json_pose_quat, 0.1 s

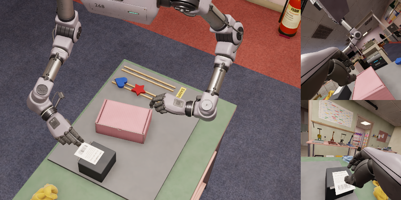R 343 -82 157, -2 61 -79, 72 55 42, 24, tips 15 27 125, 22 66 125, 5 67 125, -11 40 66, -27 37 59. L 115 173 185, 1 -72 -70, -1 70 -72, 12, tips 15 -33 124, 22 -61 125, 5 -61 125, -11 -40 66, -27 -37 60. Base. Camera 1223 352 1595, -62 -11 -77, -25 97 6
{"right": {"position": [0.343, -0.082, 0.157], "rotation": [0.134, -0.368, -0.872, -0.295], "gripper": 0.024, "thumb": [0.015, 0.027, 0.125], "index": [0.022, 0.066, 0.125], "middle": [0.005, 0.067, 0.125], "ring": [-0.011, 0.040, 0.066], "little": [-0.027, 0.037, 0.059]}, "left": {"position": [0.115, 0.173, 0.185], "rotation": [0.003, -0.007, 0.921, -0.389], "gripper": 0.012, "thumb": [0.015, -0.033, 0.124], "index": [0.022, -0.061, 0.125], "middle": [0.005, -0.061, 0.125], "ring": [-0.011, -0.040, 0.066], "little": [-0.027, -0.037, 0.060]}, "base": [0.000, 0.000, 0.000]}

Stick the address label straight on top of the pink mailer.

{"right": {"position": [0.341, -0.082, 0.156], "rotation": [0.134, -0.369, -0.871, -0.295], "thumb": [0.015, 0.028, 0.124], "little": [-0.027, 0.037, 0.060]}, "left": {"position": [0.114, 0.173, 0.184], "rotation": [0.002, -0.007, 0.921, -0.389], "gripper": 0.013, "ring": [-0.012, -0.040, 0.066]}, "base": [0.018, -0.004, 0.000]}
